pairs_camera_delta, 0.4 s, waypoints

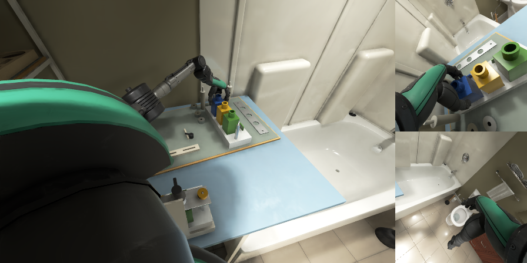R 585 117 -80, 2 73 68, 76 -46 46, 96, tips 15 -12 123, 21 106 124, 4 106 125, -13 107 122, -28 104 102. L 102 -149 794, 3 72 69, -95 24 -21, 59, tips 15 -9 124, 24 -84 126, 6 -84 126, -10 -40 62, -21 -38 57. Base. Head 50 42. Camera 557, -2 -73 -69

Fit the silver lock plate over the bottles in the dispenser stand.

R: position x=+0 y=+0 z=+0 | L: position x=-3 y=-65 z=-62 grip=+1 thumb thumb_x=+0 thumb_y=+0 thumb_z=+0 index index_x=+0 index_y=+0 index_z=+0 middle middle_x=+0 middle_y=+0 middle_z=+0 ring ring_x=+0 ring_y=+0 ring_z=+4 little little_x=+0 little_y=-1 little_z=+3 | base forward=+0 left=+0 turn_left=+0.0 | head pan=-0.1 tilt=-0.1
